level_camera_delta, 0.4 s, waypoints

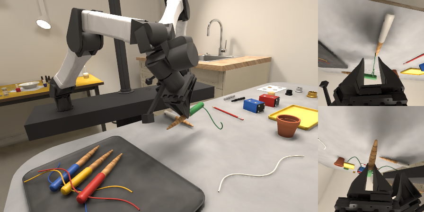R 63 216 500, 51 76 39, -70 11 70, 15. L 30 228 652, 28 86 -43, 72 11 69, 40. Camera 312, -2 34 94, 100 6 0

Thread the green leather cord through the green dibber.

R478500491502529513490 L528524503522518504508
